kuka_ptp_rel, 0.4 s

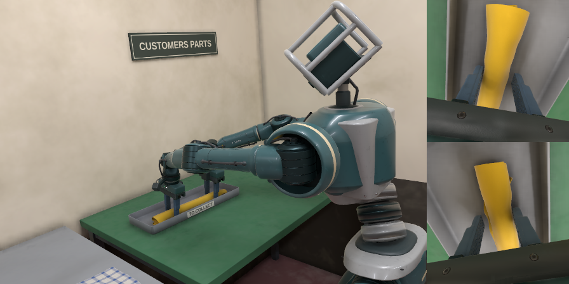R joints 88 1 -110 38 -81 69 -49, 641 -68 30, 15 -1 -99, -99 7 -15, 44. L joints 88 9 -111 38 102 -69 -65, 656 142 31, 14 0 -99, 99 -7 14, 44. Torso joints 349. Base. Camera -366 935 571, 68 -70 -22, -73 -67 -10

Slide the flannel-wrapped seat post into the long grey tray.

R: PTP_REL {A1 7.20, A2 5.57, A3 0.87, A4 13.42, A5 0.26, A6 3.47, A7 6.77}
L: PTP_REL {A1 6.87, A2 6.28, A3 1.43, A4 13.72, A5 -1.36, A6 -3.78, A7 6.72}
